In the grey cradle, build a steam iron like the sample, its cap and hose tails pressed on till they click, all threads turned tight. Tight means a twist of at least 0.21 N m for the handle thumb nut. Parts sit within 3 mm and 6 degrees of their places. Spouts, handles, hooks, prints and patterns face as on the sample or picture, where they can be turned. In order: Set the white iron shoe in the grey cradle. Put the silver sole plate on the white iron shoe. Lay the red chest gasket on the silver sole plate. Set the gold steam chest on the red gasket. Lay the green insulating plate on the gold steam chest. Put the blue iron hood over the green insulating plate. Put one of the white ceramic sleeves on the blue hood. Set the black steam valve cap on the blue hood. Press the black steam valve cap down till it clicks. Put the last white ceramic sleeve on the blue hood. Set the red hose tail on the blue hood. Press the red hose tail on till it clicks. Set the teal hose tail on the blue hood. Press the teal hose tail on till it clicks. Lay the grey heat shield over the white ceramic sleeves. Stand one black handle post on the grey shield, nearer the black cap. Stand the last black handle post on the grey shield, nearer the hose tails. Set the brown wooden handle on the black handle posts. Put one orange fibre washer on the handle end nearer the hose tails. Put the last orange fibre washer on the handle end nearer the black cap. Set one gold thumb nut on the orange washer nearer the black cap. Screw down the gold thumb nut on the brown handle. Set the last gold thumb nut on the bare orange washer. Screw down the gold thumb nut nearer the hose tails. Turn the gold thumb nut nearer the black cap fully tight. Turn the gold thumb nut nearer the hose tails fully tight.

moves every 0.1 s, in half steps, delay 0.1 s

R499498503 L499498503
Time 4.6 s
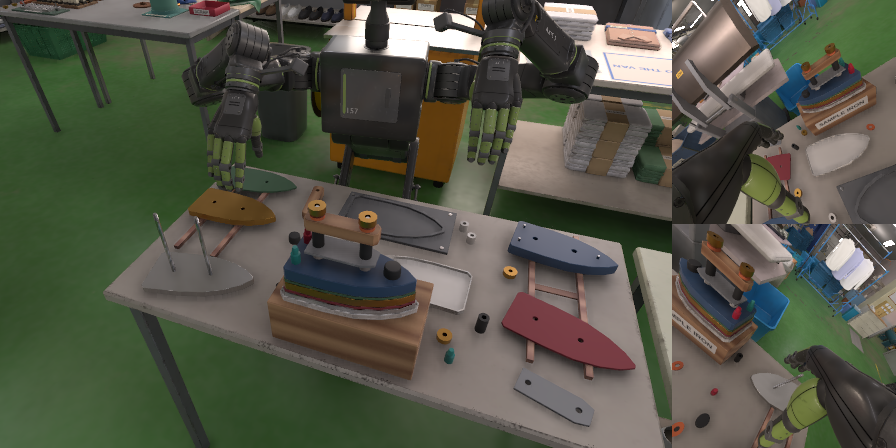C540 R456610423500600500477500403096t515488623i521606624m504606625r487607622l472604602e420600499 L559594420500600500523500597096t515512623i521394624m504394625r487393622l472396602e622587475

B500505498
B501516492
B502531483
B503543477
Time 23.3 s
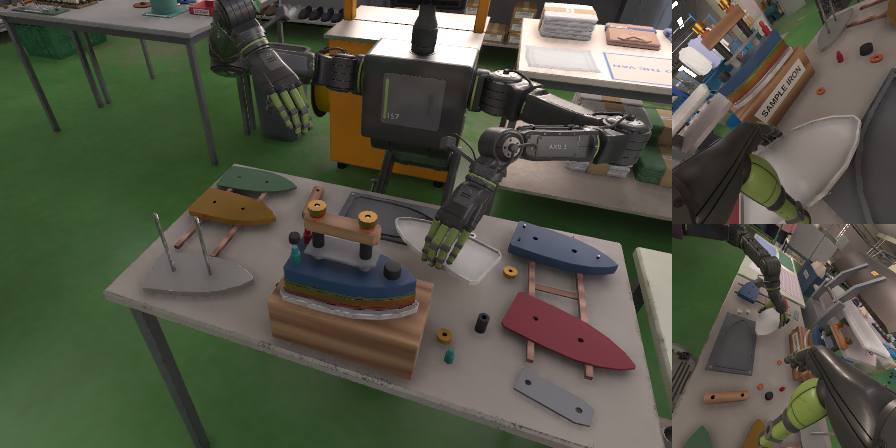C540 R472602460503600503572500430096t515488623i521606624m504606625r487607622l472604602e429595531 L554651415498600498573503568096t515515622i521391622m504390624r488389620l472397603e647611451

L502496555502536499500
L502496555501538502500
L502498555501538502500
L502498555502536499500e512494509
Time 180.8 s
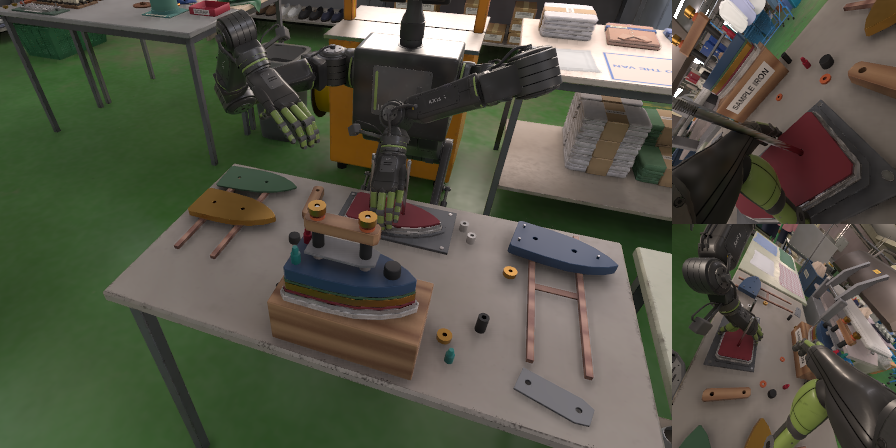C540 R472611459503600502572499431096t515463607i521629607m504630608r487629606l468621589e432615522 L526660454513599493535502594096t515517620i521390622m504389623r487388619l472392600e596579461

R497504502498506501500t500512510i500488510m500488510r500489509l503495505 L503484501
R488510503498512501500t500512509m500488510r500489509l501496504 L501466502
R479518503497518502500t500510507i500495504m500495504r500495504 L501442502
R471528503498526504500t500503503r500497502 L501422502
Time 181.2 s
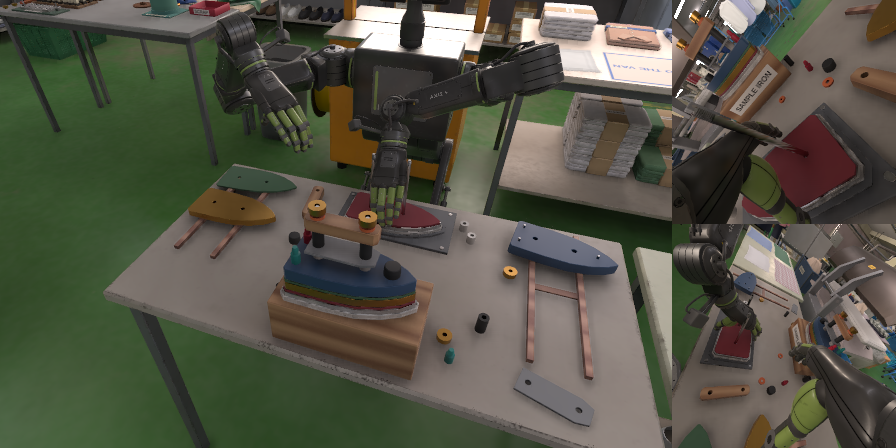C540 R470613459503600501568498426096t515474615i521619616m504619618r488619614l472615594e431616524 L527656454513599493535502594096t515517620i521390622m504389623r487388619l472392600e597578462

R464536502496532505500t500498498i500497501m500499499 L501404502e525454527
R459542501497536506500t500495496i500497502m500497502 L503394501e525452532
R457542502499538505500t500500499 L503388501e524458530
R459542501499538505500t500503502 L502392499e523464528
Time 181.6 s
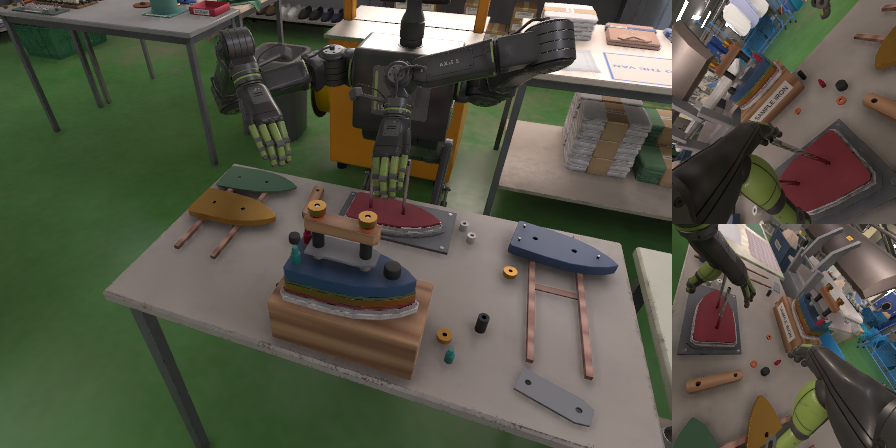C540 R461621459499600498547499412096t515473615i521616618m504617618r488617615l472614595e427621532 L527635454513599493535502594096t515517620i521390622m504389623r487388619l472392600e603569467

R459542501497536506500t500505503 L510400494501506502500e532474523
R460542503497536506500t500508503i500495502m500497501 L523414489501514502500e549488516
R460540503497538506500t500499500i499500500m500501500 L542446478502524503500e572514504
R461542500499538505500t500499500i500501500m500501500 L555480468505532504500e589538494
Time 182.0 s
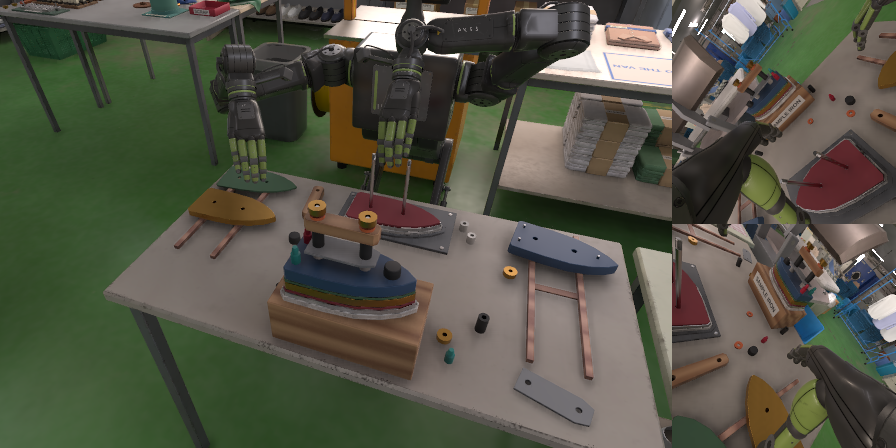C540 R451631459494600497521498402096t515480618i521613619m504615620r488617615l472614595e423624540 L529615452511599493541502591096t515517620i521390622m504389623r487388619l472392600e611563472

R460542498500538507500 L562496464505536504500e594550494
R461542500500536507500 L562498464505536504500e590552499
R457542502500536507500 L560496465505536504500
R458542504499536505500 L559494466505536504500
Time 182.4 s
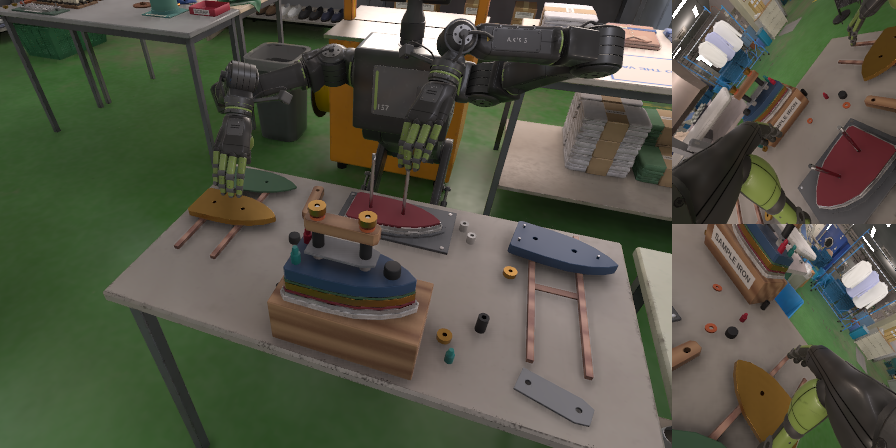C540 R442640459489599499493498400096t515478618i521616619m504616620r488617615l472614595e422627546 L542614444506600494564501577096t515517620i521390622m504389623r487388619l472392600e630573472

R462538502499534505500 L560496465505536504500
R468532500499530505500 L560496465505538504500
R478522501500522504500 L561496462505538504500
R487514501500514504500 L559494463504536502500
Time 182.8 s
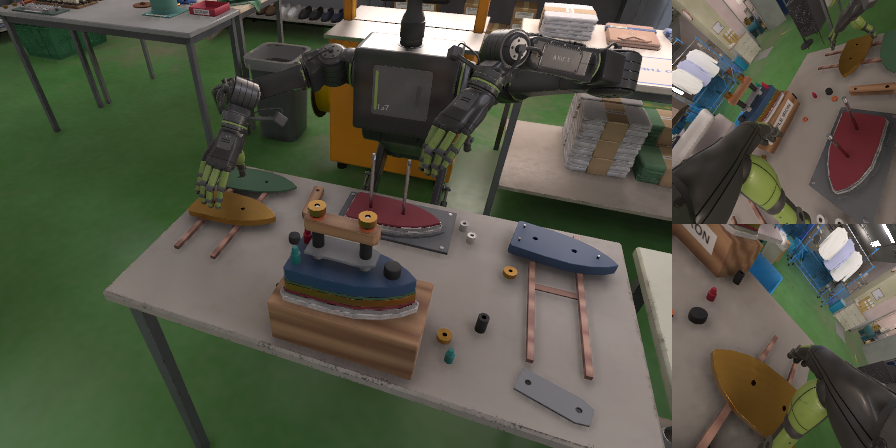C540 R433649459486599501470497405096t515478618i521616619m504616620r488617615l472614595e422630548 L555613436501600497582501557096t515517620i521390622m504389623r487388619l472392600e644584473

R494506501 L559494466505536501500
L559494466505536501500
L559494463505538501500e503514498
L558494464505536501500e497508495
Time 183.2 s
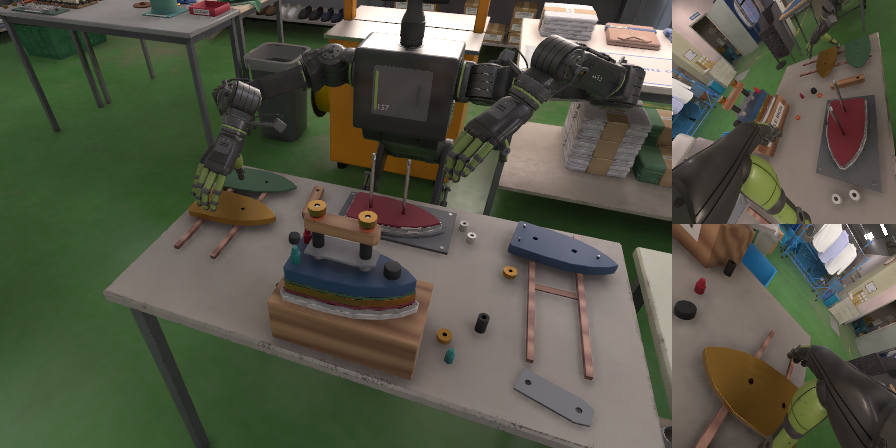C540 R432650459484599502466496406096t515478618i521616619m504616620r488617615l472614595e422631548 L567612428499600501594501533096t515517620i521390622m504389623r487388619l472392600e649592474

L551496468503532501500e488504488
L543496475503528501500
L531496482503522501500
L521496488502514499500
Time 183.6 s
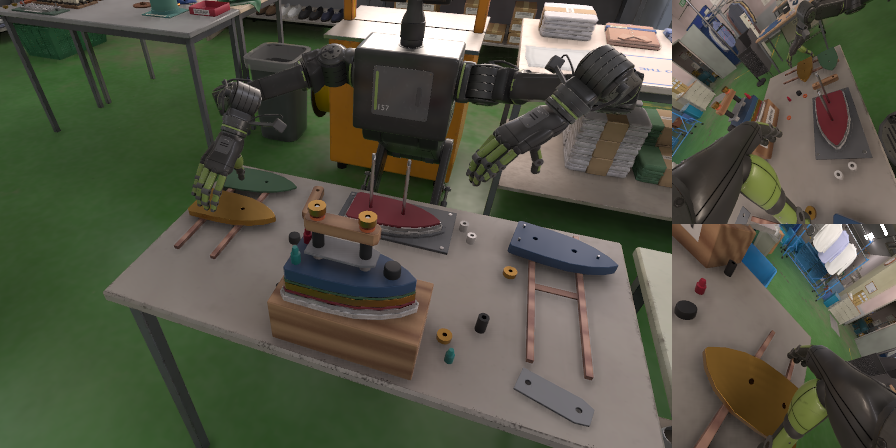C540 R432650459484599502466496406096t515478618i521616619m504616620r488617615l472614595e422631548 L578612421498600504599502511096t515517620i521390622m504389623r487388619l472392600e647593472

L511498496
L503498501500502500500
L501498502
hold
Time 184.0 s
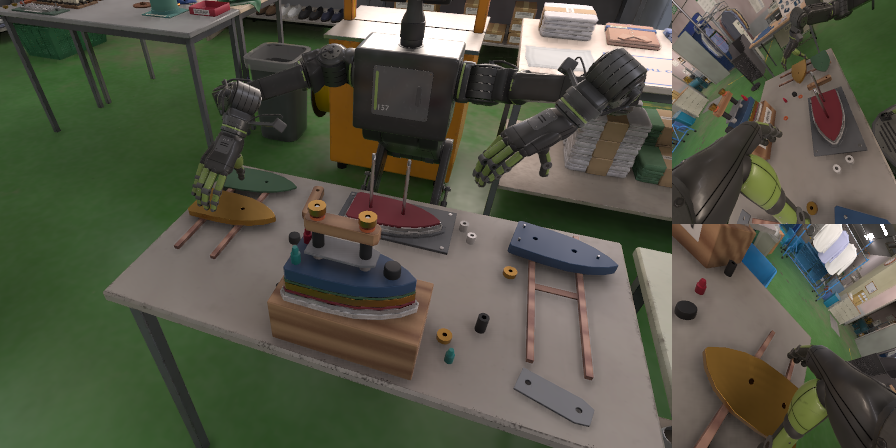C540 R432650459484599502466496406096t515478618i521616619m504616620r488617615l472614595e422631548 L580612420498600505600501506096t515517620i521390622m504389623r487388619l472392600e646593471

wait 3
R502498499 L498498501
hold
R501498502
hold
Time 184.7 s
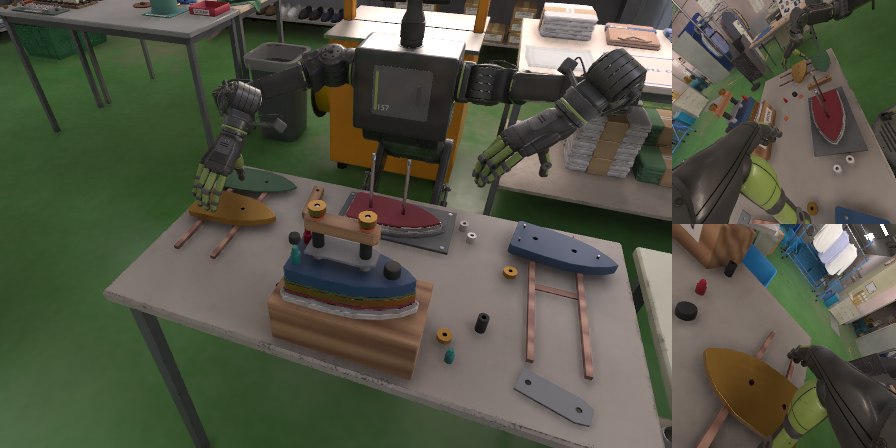C540 R432650459484599502466496406096t515478618i521616619m504616620r488617615l472614595e422631548 L580612419498600505600501506096t515517620i521390622m504389623r487388619l472392600e646593471

hold
R499512503t500502501i500497501m500498500r500498502l500498502
R499528503501500497500t500507503i500494503m500497501
R498538501t500503501i500497501m500499500
R498538501t500507502i500496501m500498500
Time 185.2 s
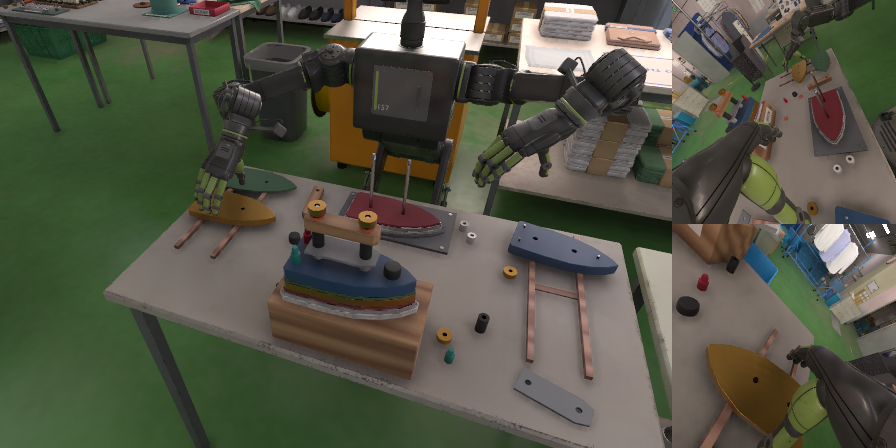C540 R432654459486599502466497406096t515481619i521612620m504614620r488615617l472612597e422632549 L580612419498600505600501506096t515517620i521390622m504389623r487388619l472392600e646593471

R499534503t500512503i500494502m500497501
R501524502t500512503m500496501
R501514502t500510503i500495502
Rt501488496i500507497m500503500
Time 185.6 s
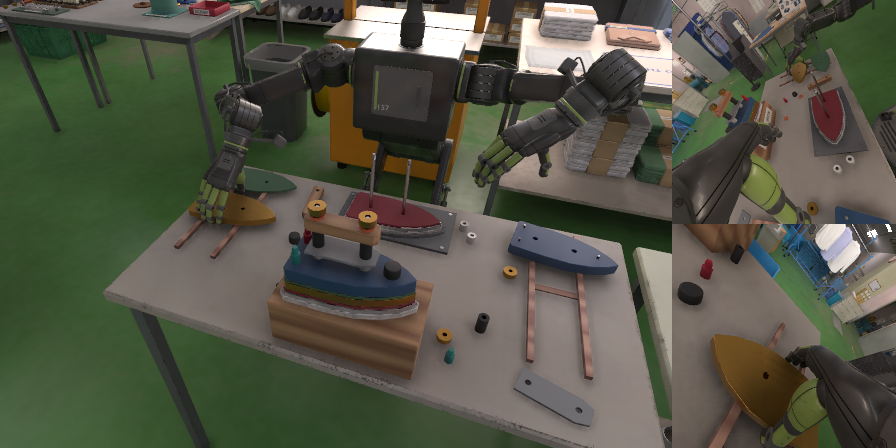C540 R432661459486599502466497406096t515491622i521606622m504611621r488615617l472612597e422635551 L580612419498600505600501506096t515517620i521390622m504389623r487388619l472392600e646593471

R500500500t501485495
Rt501486495
Rt500496498
Rt499501500i500501500
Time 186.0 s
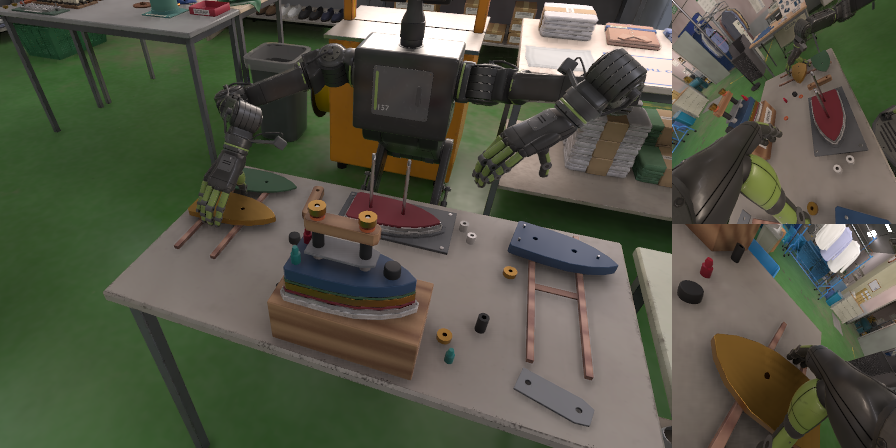C540 R432662459486599502466497406096t516478617i521613619m504614621r488615617l472612597e422635551 L580612419498600505600501506096t515517620i521390622m504389623r487388619l472392600e646593471

hold
R499498503t500501501
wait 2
Rt500506503i500494503m500494503r500493504l500495503
Rt500513506i500489506m500488504r500487504l500490507
Ri500489505m500488503r500487504l500491506
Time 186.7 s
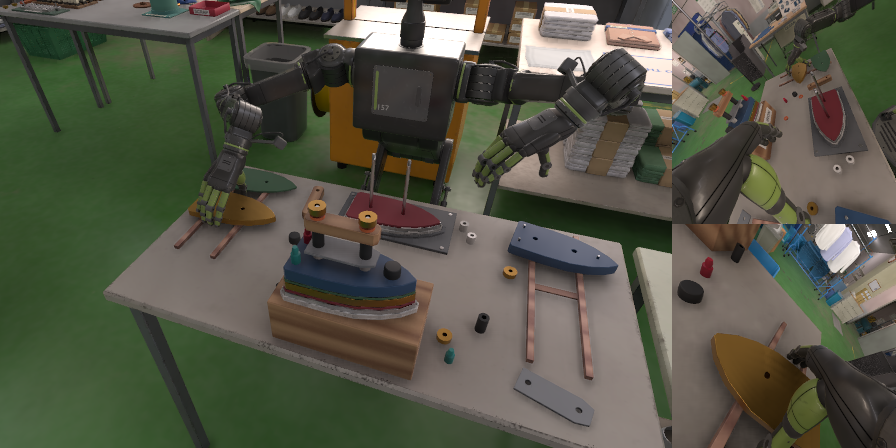C540 R432662459486599502466497406096t515480619i521613620m504613622r488614618l472611598e422635551 L580612419498600505600501506096t515517620i521390622m504389623r487388619l472392600e646593471

Rt500510503i500488503m500489502r500489501l501491505
Rt500505501i500497501m500503500r500498501l501498501
Rt500508502r500502500
hold
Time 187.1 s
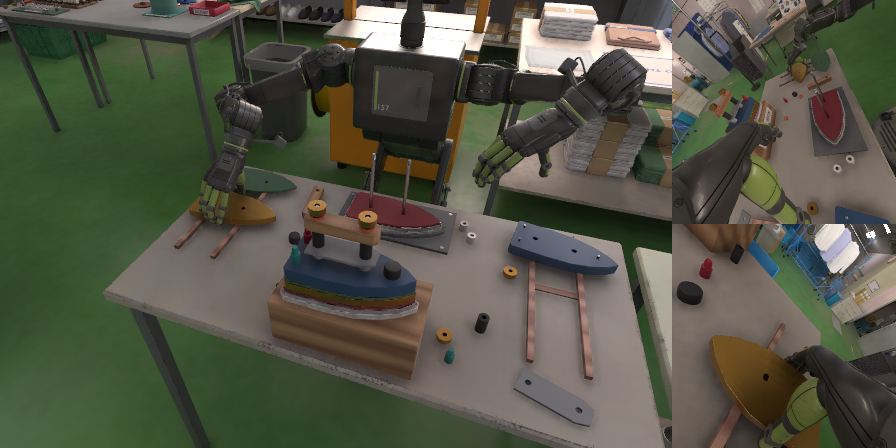C540 R432661459485599502466497406096t515486622i521604625m504602625r488601621l472600605e422635551 L580612419498600505600501506096t515517620i521390622m504389623r487388619l472392600e646593471

Rr500499500
Rr500499500
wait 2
R501498502
R501496502
R501492502
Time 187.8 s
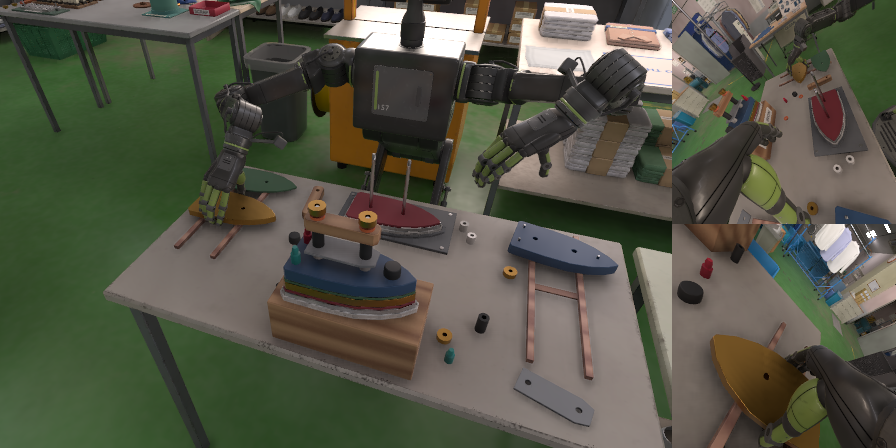C540 R432661459485599502466497406096t515488623i521606624m504607624r488603621l472602604e422635551 L580612419498600505600501506096t515517620i521390622m504389623r487388619l472392600e646593471

R500490500
R500486500t500509503i500494502m500495501r500498501l500498501
R500484500t500512503i500494502m500494501l500496502
R501488502t499513503i500494502l500497502
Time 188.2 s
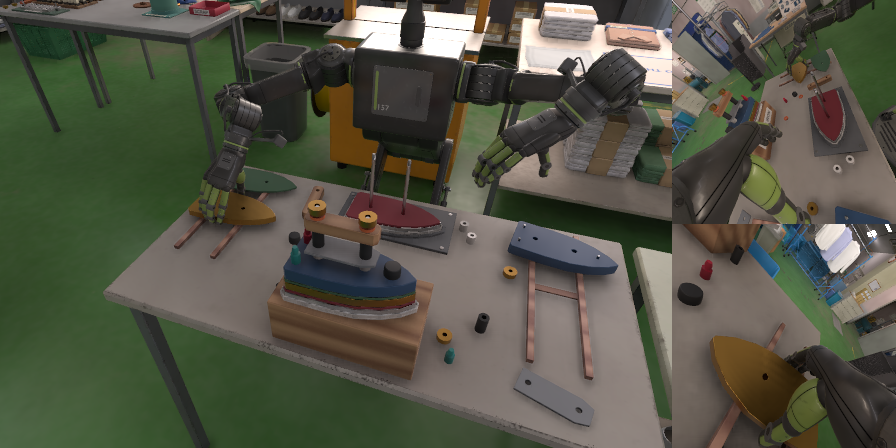C540 R432660459486599502466497406096t515489623i521604625m504606625r488603621l472601604e422635550 L580612419498600505600501506096t515517620i521390622m504389623r487388619l472392600e646593471

Rt499514503i500494502m500496501l500498501
Rt499514503i500493502
Rt499515503m500495501
Rt500516503i500492502
R498494501t500517503i500491502m500494500
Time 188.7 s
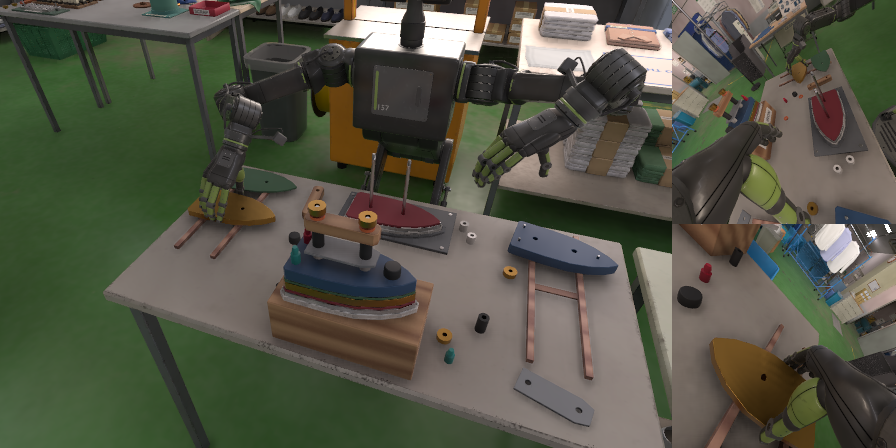C540 R432659459486599502466497406096t515492624i521603625m504604626r488602622l472598606e422634550 L580612419498600505600501506096t515517620i521390622m504389623r487388619l472392600e646593471

R498492501
R501490502t500519503i499490502m500493500
R501490502
R501490502t499521503i499488503m500492501r500499500
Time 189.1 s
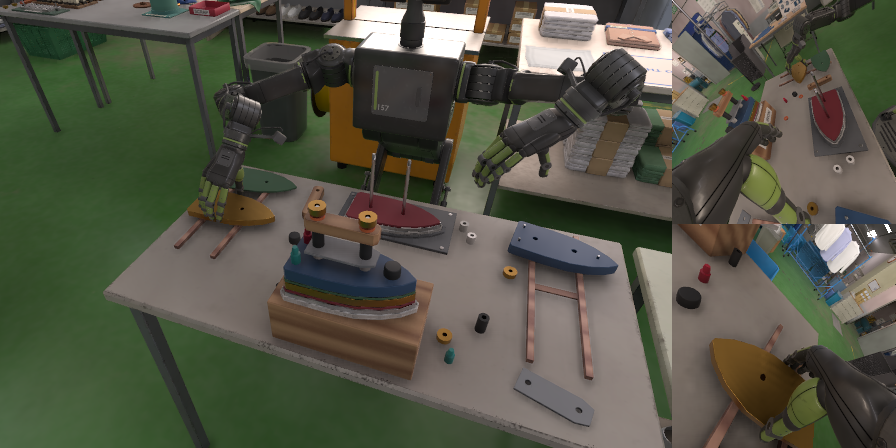C540 R432658459486599502466497406094t515493625i521602625m504603625r488602622l472598606e422634550 L580612419498600505600501506096t515517620i521390622m504389623r487388619l472392600e646593471

Rt499519502i500489502l500499501
R500502500t501508501i500496500m500499500r500500499
Rt501496499i500502499m500502500l500498501
Rt501498499i500501499m500501499l500501500
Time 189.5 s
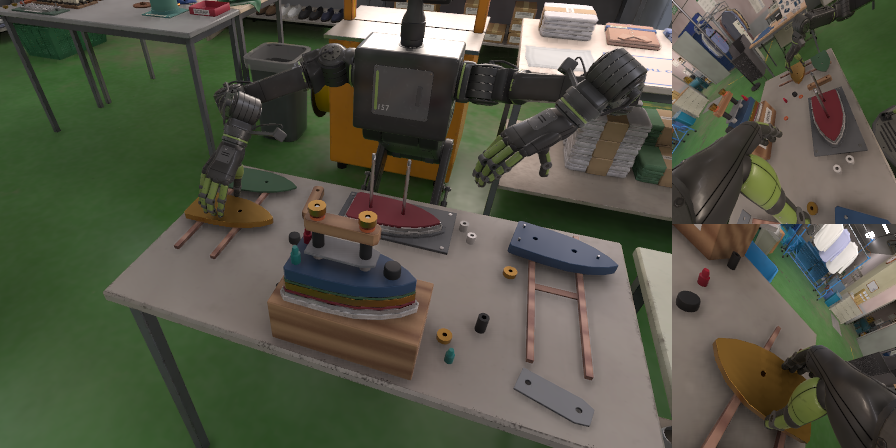C540 R432656459485599502466497406073t514506627i521593627m504597626r488601622l472596606e422634550 L580612419498600505600501506096t515517620i521390622m504389623r487388619l472392600e646593471

Rt501500500r500499500
Rt501499500i500501500m500501500l500499500
Rt501493499i500506499m500505500r500503499l500503499
Rt501483495i501514496m500512497r500510497l500510494
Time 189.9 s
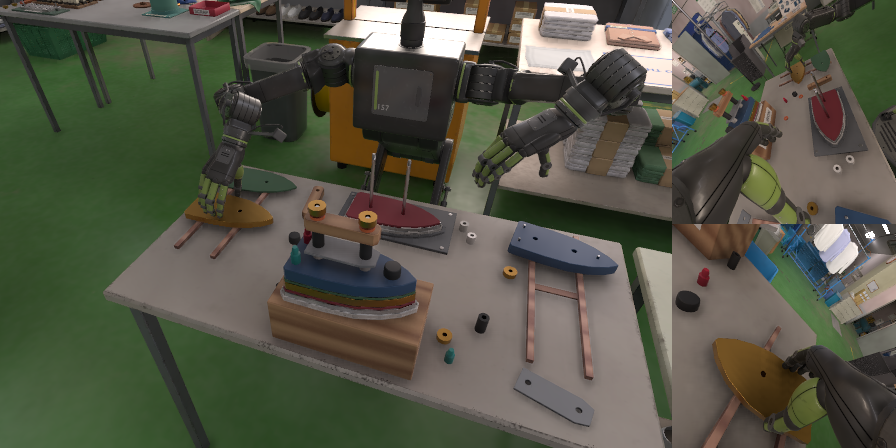C540 R432657459485599502466497406078t515503626i520595626m504598625r488600621l472596606e422634550 L580612419498600505600501506096t515517620i521390622m504389623r487388619l472392600e646593471

Rt500478492i501518493m500516495r500514495l500512493
Rt500482493i501515494m500513495r500512496l500509494
Ri500508496l500508495
Rr500502499
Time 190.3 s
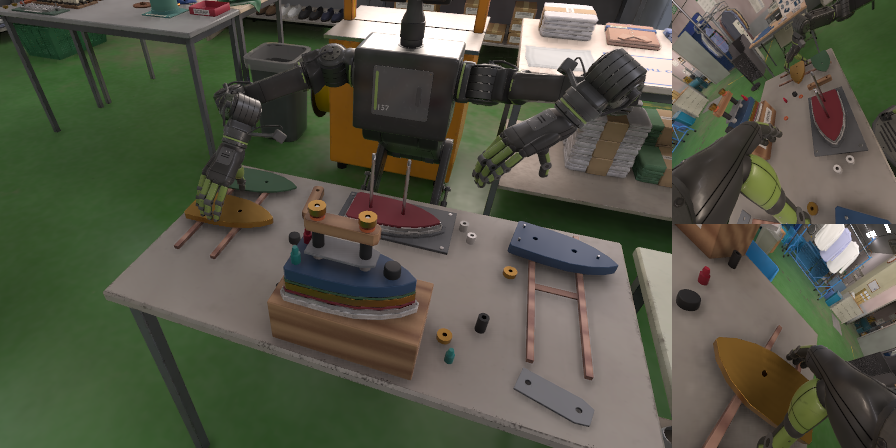C540 R432657459486599502466497406096t515481619i521614620m504614621r488615617l472609599e422634550 L580612419498600505600501506096t515517620i521390622m504389623r487388619l472392600e646593471

hold
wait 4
R500498500
R496502493500498500500
R492508486500496500500
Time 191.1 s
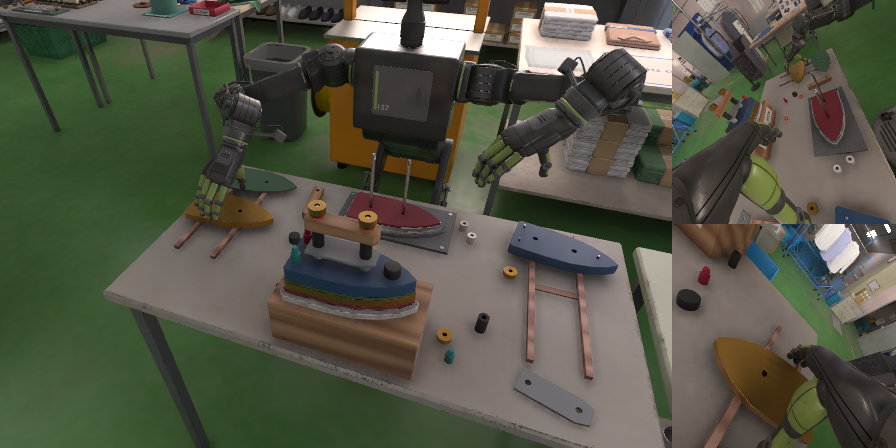C540 R432657459486599502466497406096t515479618i521615619m504616620r488616616l472613596e422634550 L580612419498600505600501506096t515517620i521390622m504389623r487388619l472392600e646593471

R493518488500496500500
R497526495
R497526499
R498518501
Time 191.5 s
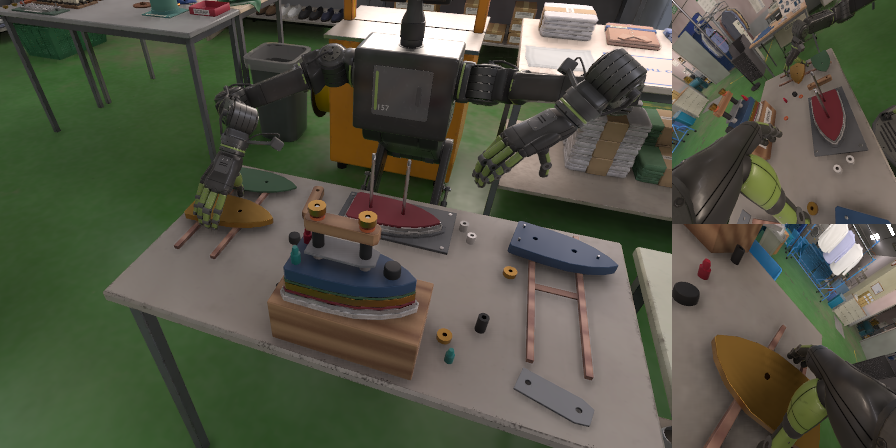C540 R431662457486599502468498405096t515479618i521615619m504616620r488616616l472613596e423635549 L580612419498600505600501506096t515517620i521390622m504389623r487388619l472392600e646593471

R499510503
R501504502
hold
hold
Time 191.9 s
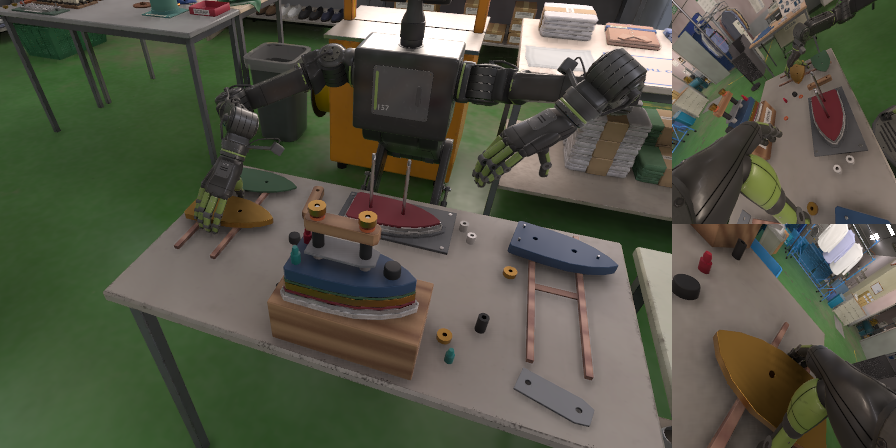C540 R431664457485599502468497405096t515479618i521615619m504616620r488616616l472613596e423636550 L580612419498600505600501506096t515517620i521390622m504389623r487388619l472392600e646593471

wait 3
Rt500510505i500489506m500488505r500489505l500490507
Rt500512506
Rt500512505i500488505m500489504r500490504l500491506
Rt500505502i500501500m500490502r500491502l500493504
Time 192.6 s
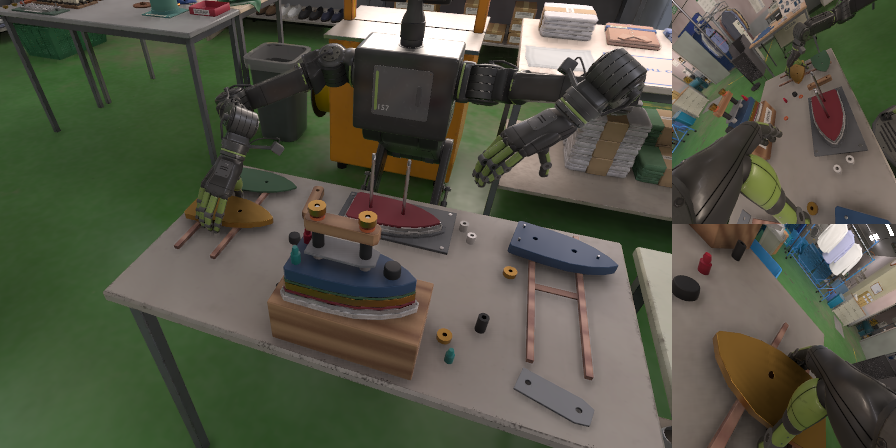C540 R431664456485599502468497405096t515484621i521608623m504607624r488606621l472604602e423636549 L580612420498600505600501506096t515517620i521390622m504389623r487388619l472392600e646593471

Rt500506502i500498501m500502500r500498501l500499501
R499504503t500509503i500496502
Rt501511503i500491503m500503500r500499500l500501500
Ri500492503m500499501r500499500
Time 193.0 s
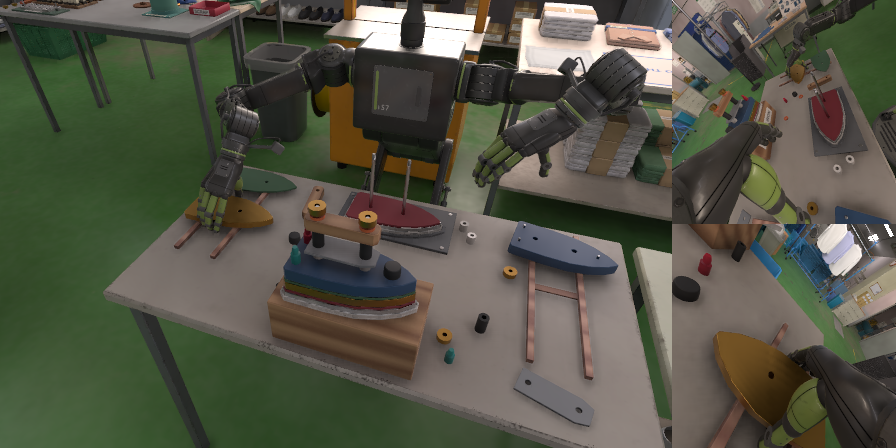C540 R431664456485599502468497405096t515485622i521610623m504607624r488604622l472601604e423636549 L580612419498600505600501506096t515517620i521390622m504389623r487388619l472392600e646593471

Ri499491503
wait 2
R499502503502500499500t500509503r500498500
R499500503
R499498503
hold
R499496503
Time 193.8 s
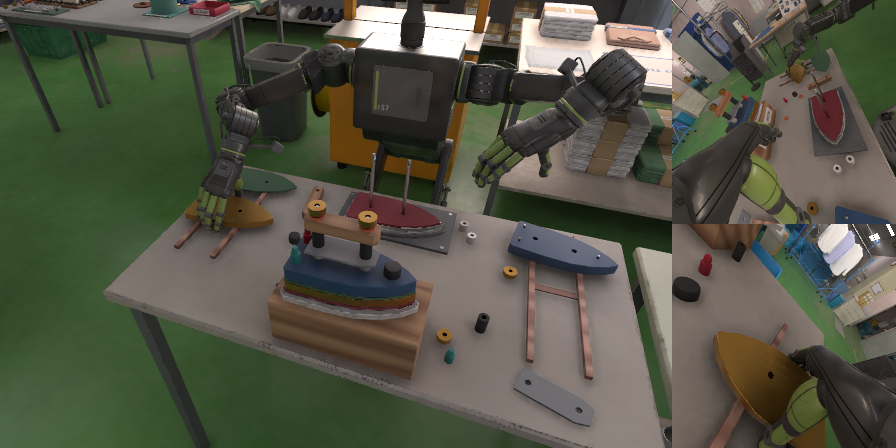C540 R431664457486599502468497405096t515484622i521608623m504607625r488603621l472601604e423636549 L580612419498600505600501506096t515517620i521390622m504389623r487388619l472392600e646593471

R498494501
R498490501
R500488500
R501492502i500494502r500497501
R501492502r500496501
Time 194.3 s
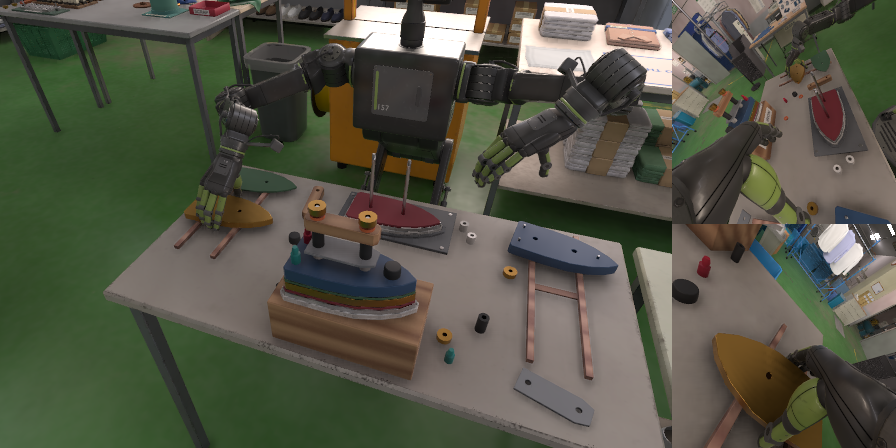C540 R431662456486599502468498405096t515487623i521606624m504605625r488603621l472601604e423636549 L580612419498600505600501506096t515517620i521390622m504389623r487388619l472392600e646593471

Rt499509502m500499500
Rt499510503i500494502
Rt499510503i500494502
Rt499514503i500490503m500496500r500496501l500498501
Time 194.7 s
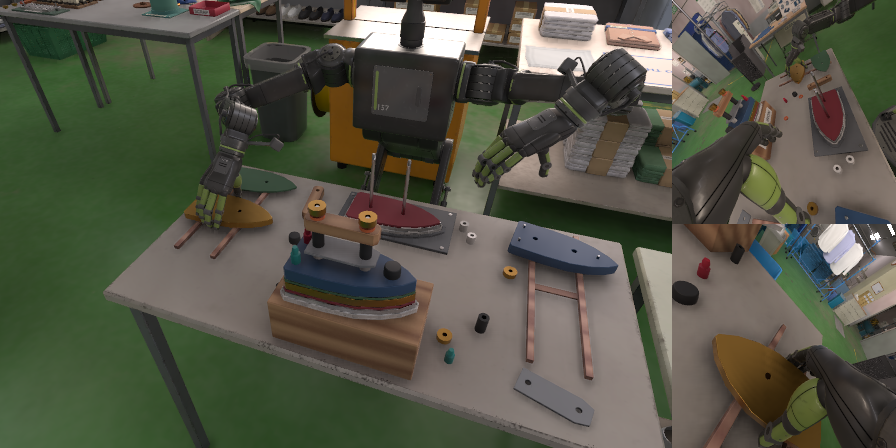C540 R431662457486599502468498405096t515488623i521605624m504605625r487603621l472601604e423636549 L580612419498600505600501506096t515517620i521390622m504389623r487388619l472392600e646593471

Rt499516504
R501494502t499518504i500490503m500496500l500498501
R501492502
R501486502i500489503m500496501r501495501
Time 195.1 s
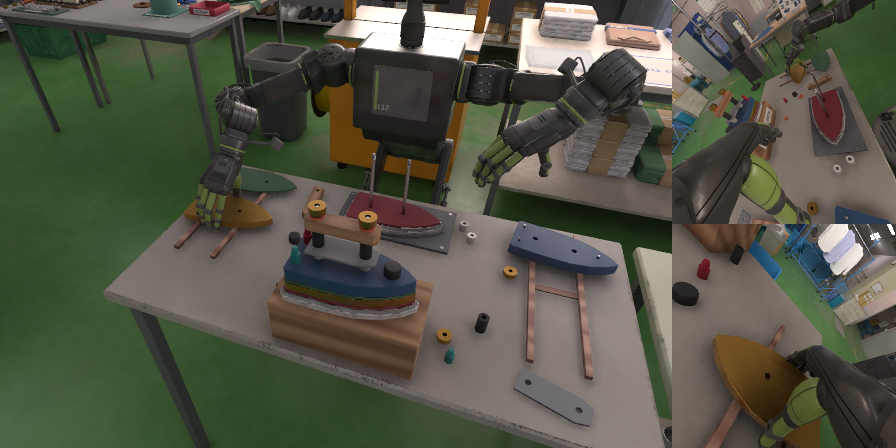C540 R431661457486599502468498405096t515488623i521605624m504604625r487603622l472599605e423635549 L580612419498600505600501506096t515517620i521390622m504389623r487388619l472392600e646593471

R501480502m500496501
R499474503t499517504i500489503m500495501r500494501
R499476503t499518503i500490502m500493500l500499501
R500484500t499518503i500489502m500492500r499500500
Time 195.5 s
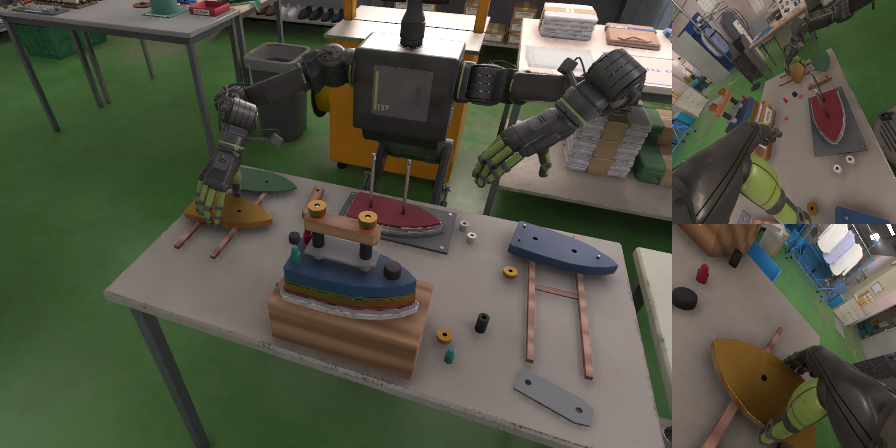C540 R431658457486599502468498405095t515492624i521602626m504603626r488599622l472599605e423634548 L580612419498600505600501506096t515517620i521390622m504389623r487388619l472392600e646593471

R500496500t501514502i500494501m500498500r500501499
Rt502508500i500497500m500499500l500498501
Rt501501500i500502499m500502500
R500502500t501498500i500504499m500502500
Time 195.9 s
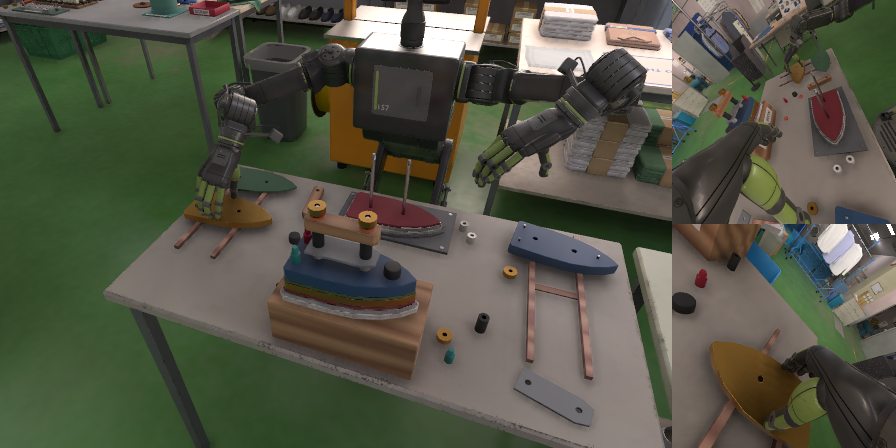C540 R431656457486599503468498405074t514505627i521591628m504596626r487598622l472596606e423634547 L580612419498600505600501506096t515517620i521390622m504389623r487388619l472392600e646593471

Rt501489498i500510498m500506499r500505499l500504498
Rt501480494i500516495m500513496r500512497l500512493
Rt501476492i500518493m500516495r500516495l500515491
Rt500480492i500514494m500513496
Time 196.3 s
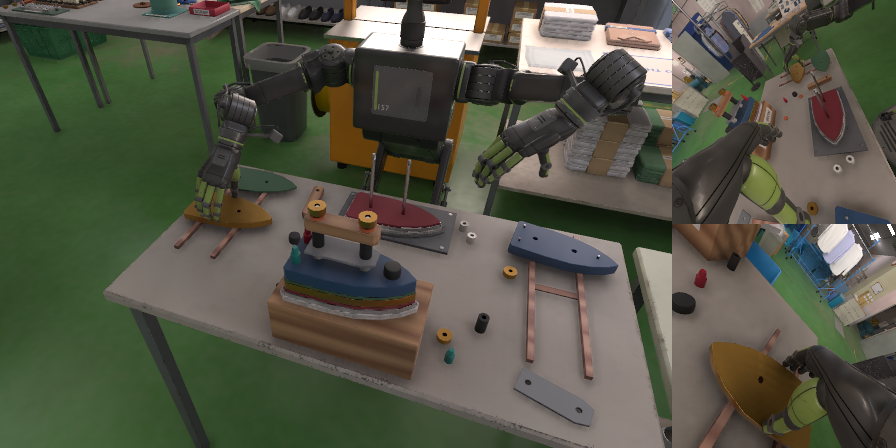C540 R431656456486599503468498405089t515497625i521601625m504603625r487604621l472600605e423634547 L580612419498600505600501506096t515517620i521390622m504389623r487388619l472392600e646593471

Rt500489495
Rt500497498m500502499r500502499l500503497
hold
hold
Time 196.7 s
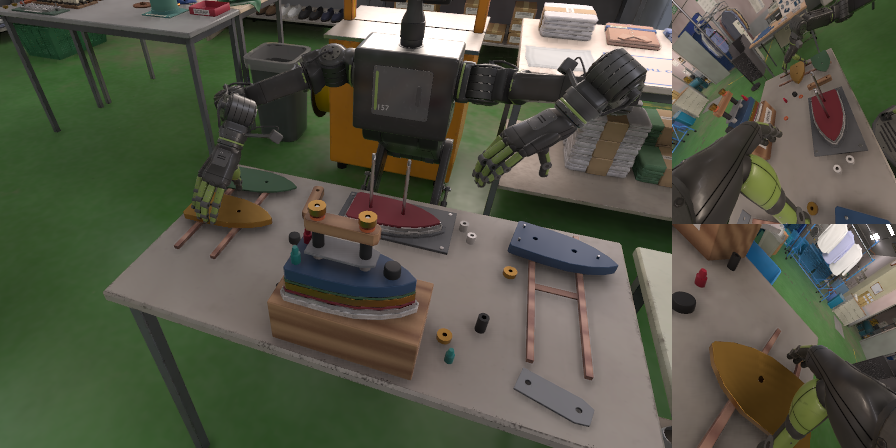C540 R431657456486599502468498405096t515479618i521615619m504616621r487615617l472611597e423634548 L580612419498600505600501506096t515517620i521390622m504389623r487388619l472392600e646593471

Rl499503498
hold
hold
hold
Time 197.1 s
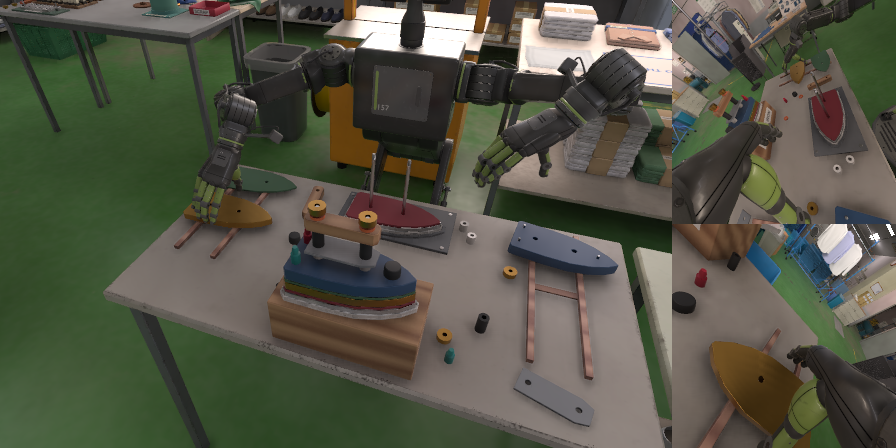C540 R431657456486599502468498405096t515479618i521615619m504615620r487616616l472612597e423634548 L580612419498600505600501506096t515517620i521390622m504389623r487388619l472392600e646593471

R498506501e498496504
R496516500498500501500
R496524500
R498526501
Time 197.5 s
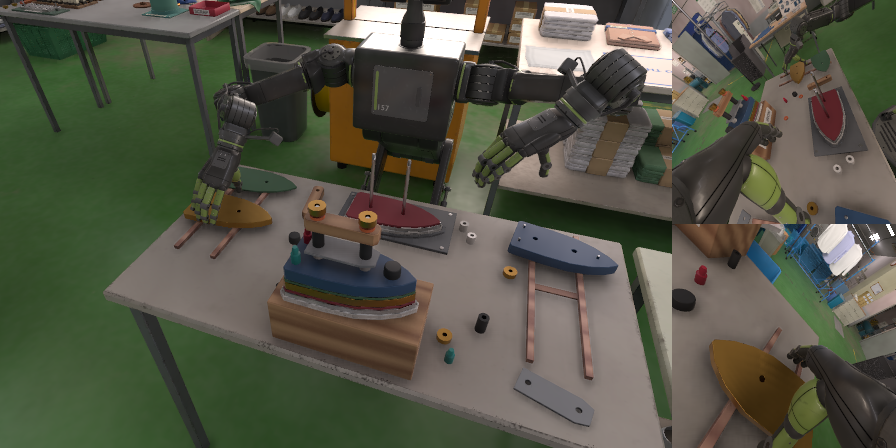C540 R430658456485599502468497405096t515479618i521615619m504615620r487616616l471613596e422634548 L580612419498600505600501506096t515517620i521390622m504389623r487388619l472392600e646593471

R501524502
R501518502
R501510502
hold
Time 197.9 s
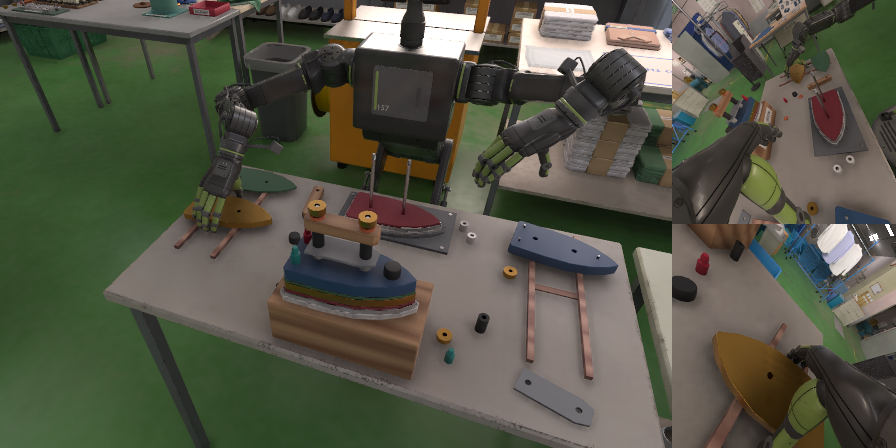C540 R430664456485599502468497405096t515479618i521615619m504615620r487616616l471613596e423636549 L580612419498600505600501506096t515517620i521390622m504389623r487388619l472392600e646593471

hold
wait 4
Rt500509505i500487506m500488505r500488505l501489507
Rt500511506
Ri500488505m500488504r500489504l500491506
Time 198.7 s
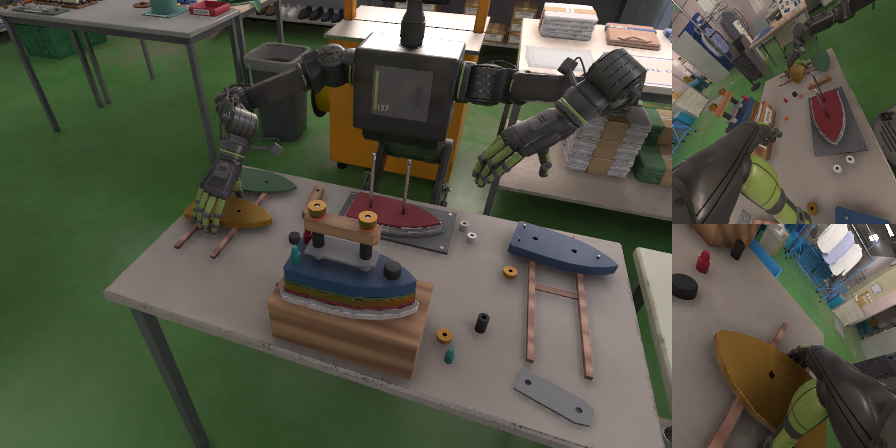C540 R430664456485599502468497405096t515480619i521612621m504613621r487613618l472611598e423636550 L580612419498600505600501506096t515517620i521390622m504389623r487388619l472392600e646593471

Rt500503501i500502499m500490501r500491501l500494504
Rt500508502i500498501m500502500r500499500l500499501
Rm500505499
Rt501511504i499492503m500503501r500498501l500499500
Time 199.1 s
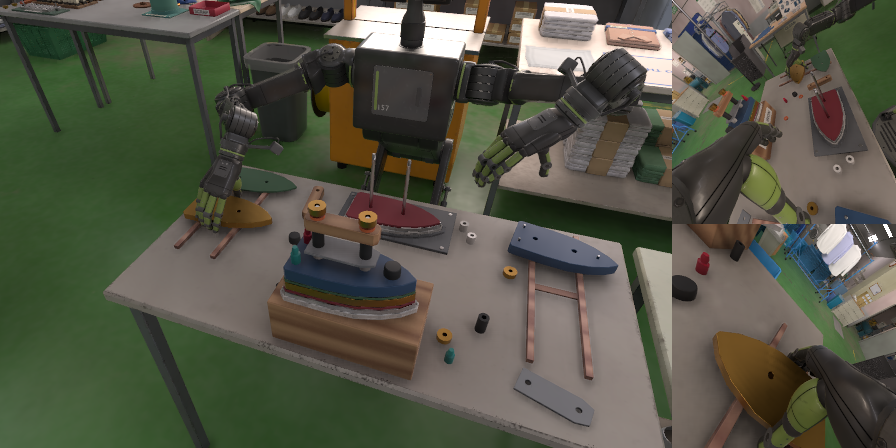C540 R430664456485599501468496405096t515484621i521607623m504602625r487602621l472600604e423636550 L580612419498600505600501506096t515517620i521390622m504389623r487388619l472392600e646593471

Rt501508503m500498501
hold
Rt501512503i500491503r500499500
hold
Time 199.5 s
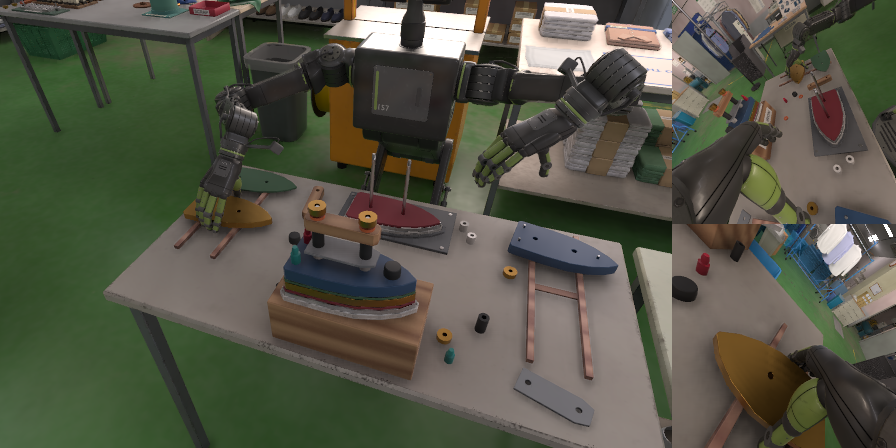C540 R430664456485599501468496405096t514483621i521608623m504604625r487602622l472599605e423636549 L580612419498600505600501506096t515517620i521390622m504389623r487388619l472392600e646593471

hold
R499502503
R498500501t501508502i500490503m500498500r500498501
hold
hold
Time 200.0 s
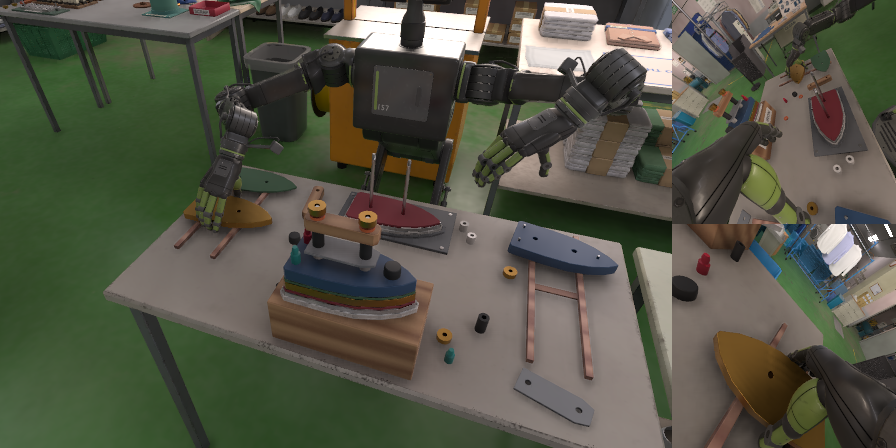C540 R430663456485599501468497405096t515487622i521608623m504604625r487603621l472599605e423636550 L580612420498600505600501506096t515517620i521390622m504389623r487388619l472392600e646593471

hold
R501498502
R501494502
R501492502t499508502i499490503
R501488502
